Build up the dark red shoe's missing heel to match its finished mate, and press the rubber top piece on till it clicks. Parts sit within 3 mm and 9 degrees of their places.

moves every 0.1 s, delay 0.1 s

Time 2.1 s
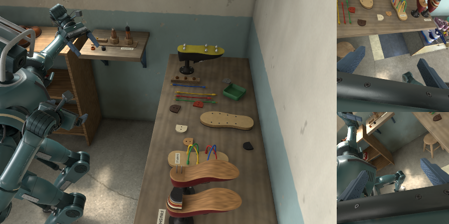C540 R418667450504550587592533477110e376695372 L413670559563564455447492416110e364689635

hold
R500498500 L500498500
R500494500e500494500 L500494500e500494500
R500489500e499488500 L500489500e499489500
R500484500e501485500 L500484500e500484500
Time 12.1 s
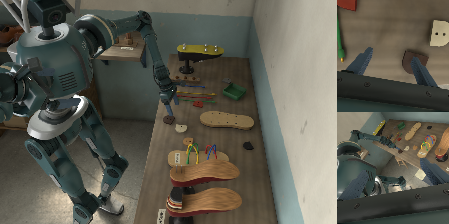C540 R435617415548550572566533433110e358645370 L513750547529595491467501406081e471659611

L498513498
L499506500
L499506501
hold
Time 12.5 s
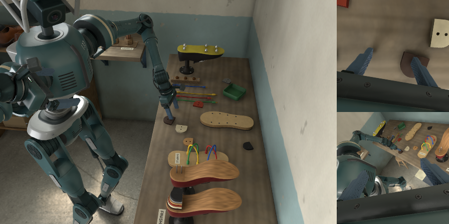C540 R434616415548550572566533433110e358644370 L513753545529595490467500406080e473661609

hold
L498496499
L497487495
L494483482501502500500
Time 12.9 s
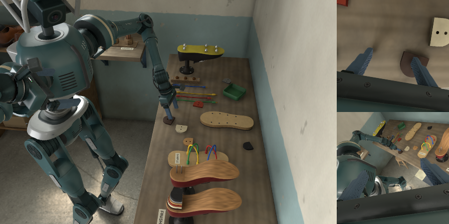C540 R435617415548550572566533433110e358645370 L512752545529595490467500406081e472661609

L489488471501504500500
L490503472501504500500
L494516482500503500500
L496519492
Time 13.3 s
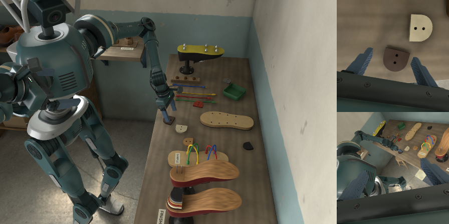C540 R435616415548550572566533433110e358645370 L509750535528595490463501407081e475665606

L498513498500501500500
L500506500
hold
L500500500
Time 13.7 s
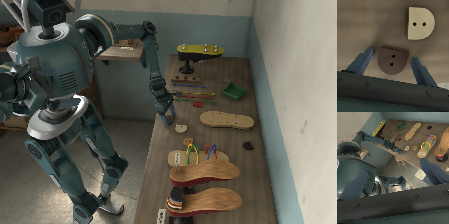C540 R435616415548550572566533433110e358645370 L508755534528595490462501408081e476668604

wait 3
L499500501500500500460
L498500501500500500460
L498501501500500500460
L499499500500500500460
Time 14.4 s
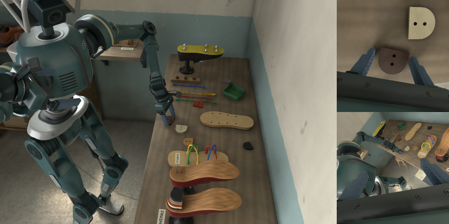C540 R435616415548550572566533433110e358645370 L508755534528595490462501408067e476668604

L500493496500500500460
L500485490500500500490
L500475476500499500490
L499469462500497500490
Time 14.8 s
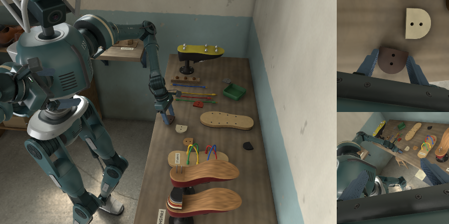C540 R435616415548550572566533433110e358645370 L507752532528595490462501408058e477668604

L499466452499496500500e523512471
L499468450498496500500e525511465
L498468446497497501500
L497470445496497502500
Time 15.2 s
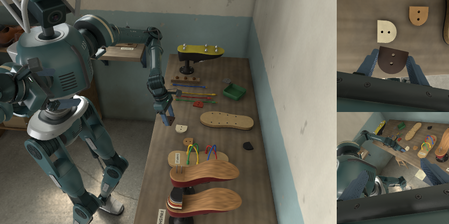C540 R435617415548550572566533433110e358645370 L507738514528595490466500406058e485672593

L498472445494496503500
L498472444493496503500
L498473444494496502500
L498474444495496501500
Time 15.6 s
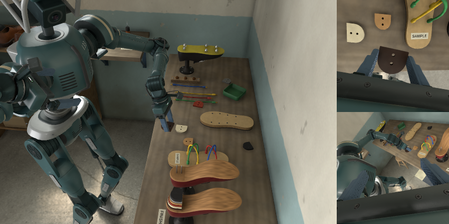C540 R435616415548550572566533433110e358645370 L506726490525595484471491405058e494677574

L498474443498496501500e513496441
L499475445501495500500
L499476445504495498500
L499477445506495497500
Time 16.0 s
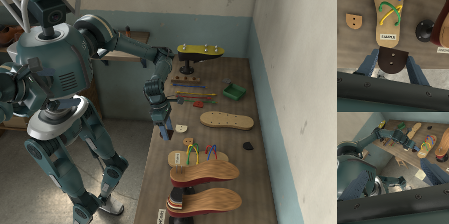C540 R435616415548550572566533433110e358645370 L505715467525595483478488403058e499676549

L499477444506495497500
L499478445505495497500
L498482449504496497500
L499487455502497498500
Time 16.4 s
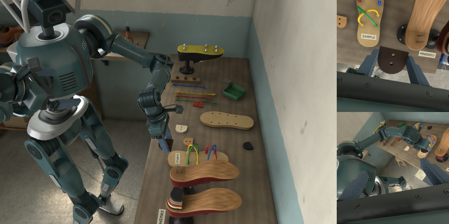C540 R435616415548550572566533433110e358645370 L505706443529596493485497401058e496668520

L500494469
L500500482499499499500
L500502492
L500501497
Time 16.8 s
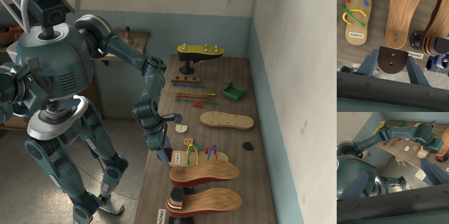C540 R435616415548550572566533433110e358645370 L504702429531595496488500401058e490662505

hold
hold
L506501500
L513501499
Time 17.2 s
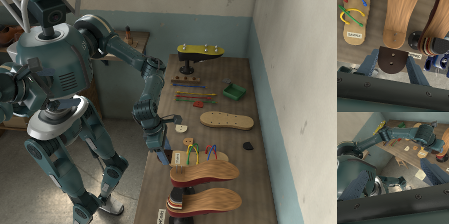C540 R435616415548550572566533433110e358645370 L504703428531595496488499401058e489662505

L520503497501500501500
L523506496
L522512497
L517516498500499500500
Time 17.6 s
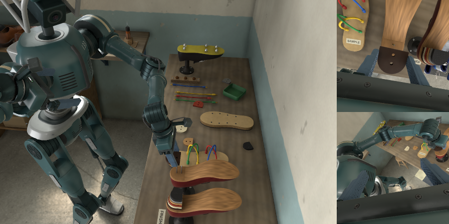C540 R435616415548550572566533433110e358645370 L513705427530595497488500401058e489661503

L510515499
L504511499
L500508500
L500507500
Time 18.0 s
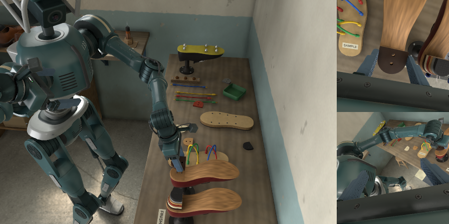C540 R435616415548550572566533433110e358645370 L516710427530595497489500401058e488662502

L500508500
L500509500
L500514500
L500518500
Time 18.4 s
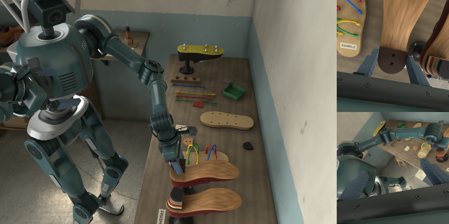C540 R435616415548550572566533433110e358645370 L516714427530595497489500401058e487664502

L500521500
L500520500
L500514500
L500508500
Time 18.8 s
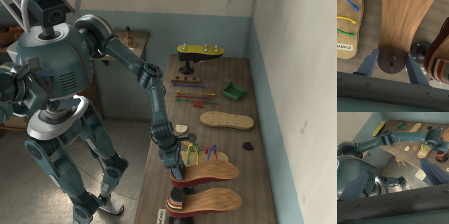C540 R435616415548550572566533433110e358645370 L516722427530595497489500401058e486668502

hold
hold
hold
L500502500500500500516
hold
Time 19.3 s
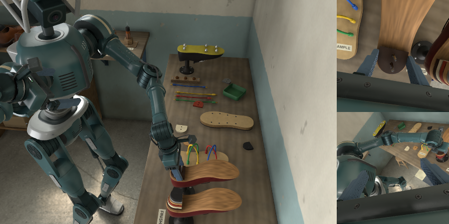C540 R435616415548550572566533433110e358645370 L516723427530595497489500401058e485668502

hold
hold
hold
hold
L500495501
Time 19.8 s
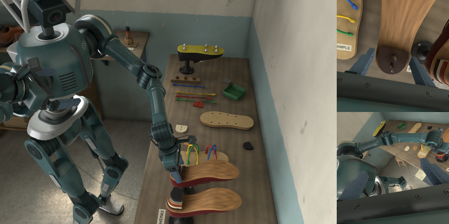C540 R435616415548550572566533433110e358645370 L516724427530595497489500401074e485668502

L500487502
L500475509499501500500
L501465521498501501500
L503466536496501502500
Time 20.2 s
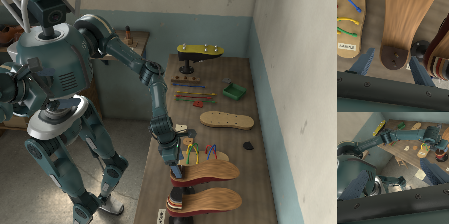C540 R435616415548550572566533433110e358645370 L516716429530595496488499401074e488667504

L503478549493502502500
L503493558492503502500
L503504561491503503500e513521576
L502511562493502502500e505519574
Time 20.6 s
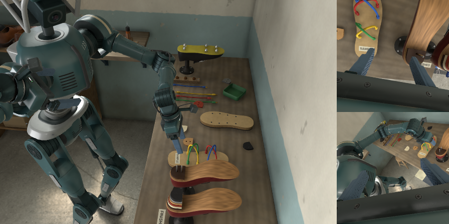C540 R435616415548550572566533433110e358645370 L518708450528595485485489402074e499668528

L503516561497502501500
L503521561501502500500
L503524560505501499500
L504526559507500498500
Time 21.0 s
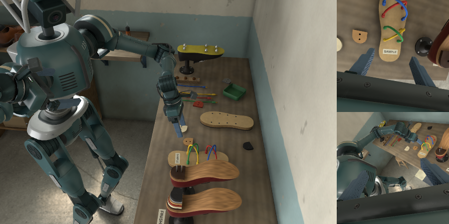C540 R435616415548550572566533433110e358645370 L519715476527594481483485403074e499674557

L504528559509500498500
L504530557508500499500
L503533556506500499500
L503534551504501499500
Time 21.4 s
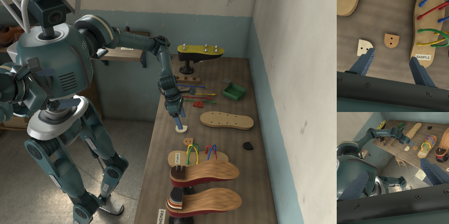C540 R435616415548550572566533433110e358645370 L521727500530595491482497402074e494674577

L502534542
L501528529
L501522517
L501513507
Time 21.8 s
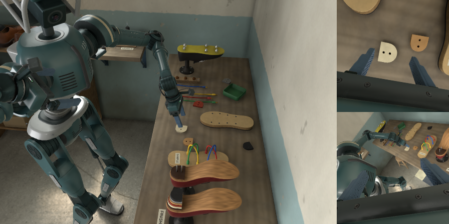C540 R435616415548550572566533433110e358645370 L521740516530595494481499402074e486674590

L500506502501500500500
hold
hold
hold
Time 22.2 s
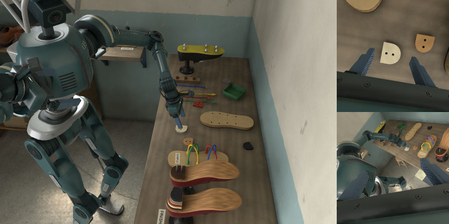C540 R435616415548550572566533433110e358645370 L522743517530595494481500402074e486675591

L500508500
L500517500
L500524501
L500524500
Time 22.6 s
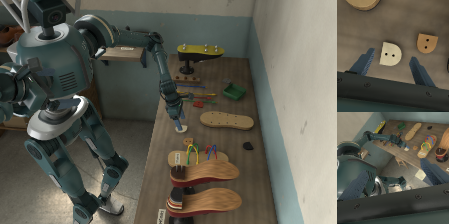C540 R435616415548550572566533433110e358645370 L522747517530595494481500402074e485676590

L499519500500499500500e500504496
L499512500
hold
hold
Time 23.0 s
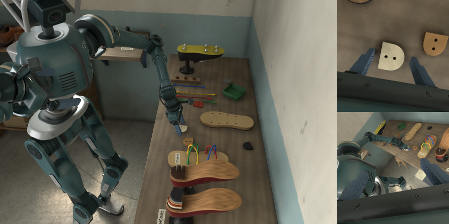C540 R435616415548550572566533433110e358644370 L522754517530595495482500402074e485678589

hold
L500501500500500500460
L500501500500500500460
L500501500500500500460
L500499500500500500460
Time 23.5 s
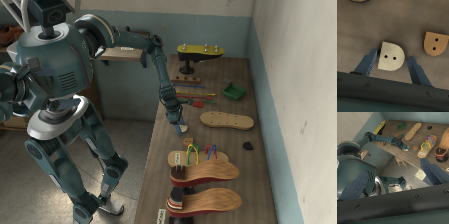C540 R435616415548550572566533433110e358644370 L521755517530595494482500402059e485678589

L500492498500501500460
L499482494500504500490
L497469483500512501490
L494459472501520502490
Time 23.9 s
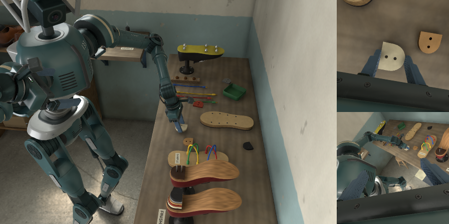C540 R435616415548550572566533433110e358644370 L521750516530595493478500402048e485677589

L492454463502528501490
L491455459502532499500
L491456456502534498500
L491458456503534498500
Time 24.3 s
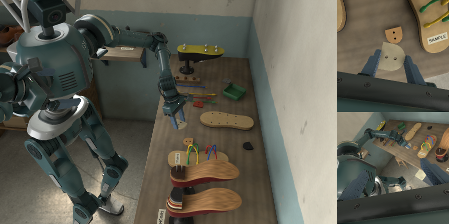C540 R435616415548550572566533433110e358644370 L518731500525596484440502420048e491673583

L490459455501534500500
L489460455499533502500
L489464458497528503500
L491470464497521502500
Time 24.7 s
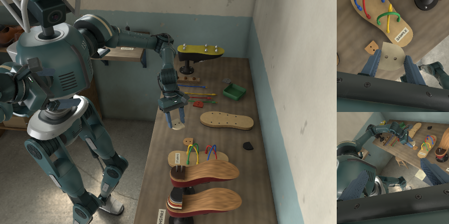C540 R435616415548550572566533433110e358644370 L513713481514596475410502457048e498668571

L494478473498514501500
L496486483498508500500
L498494493
hold
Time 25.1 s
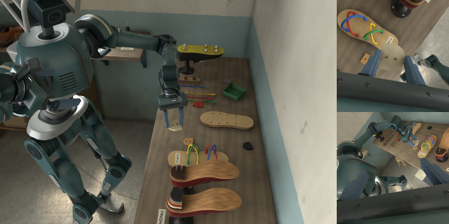C540 R435616415548550572566533433110e358644370 L511705471508595470403500474048e501665561

L500500500500500500500
hold
B500500499
B502503491
B507509476
B513515459
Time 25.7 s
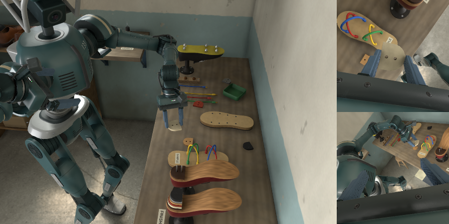C540 R434616415549550572566533432110e357644370 L510705470508595470403500475048e502665560

B518520444
B520523435
B522525430
B521524432
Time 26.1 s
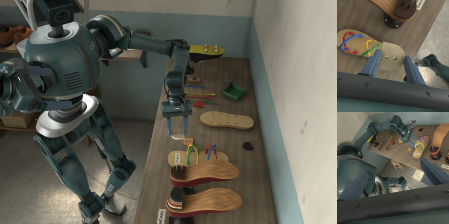C540 R430616413559550564555533423110e347644381 L514705456503595469401500490048e519665547

B519521441
B515517452
B510512467
B504506484
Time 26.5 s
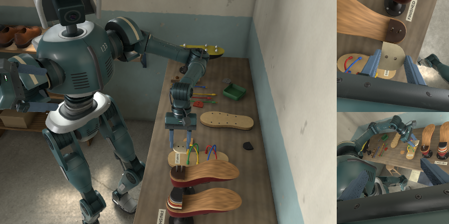C540 R425616412569550552540533415110e338644395 L515705440497595469400500508048e537665528

hold
hold
hold
hold
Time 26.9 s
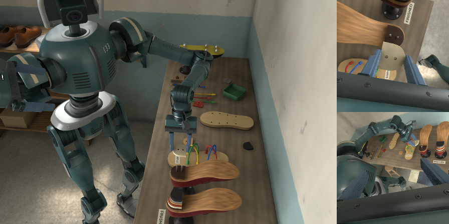C540 R424616412571550550538533414110e337644398 L515705437497595469401500511048e539665525

hold
hold
L499500495
L499500490
L498501484
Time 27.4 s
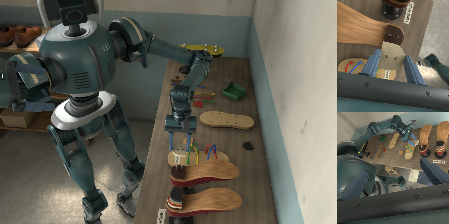C540 R424616412571550550538533414110e337644398 L515705437496595469401500511048e539665524

L498503480
L498506479
L498509481500501500500
L499509488
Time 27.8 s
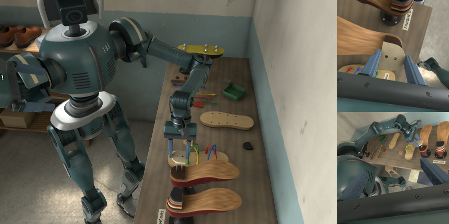C540 R424616412571550550538533414110e337644398 L514706429496595469401500511048e537666517

L499508495
L500507499
L500507500
L500507500
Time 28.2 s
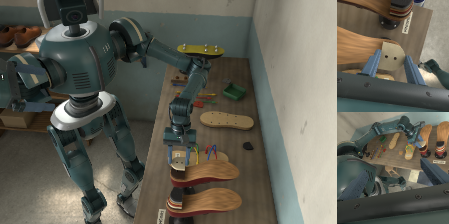C540 R424616412571550550538533414110e337644398 L514710426496595469401500512048e535667514

L500509500
L500512501
L500515501
L500516500
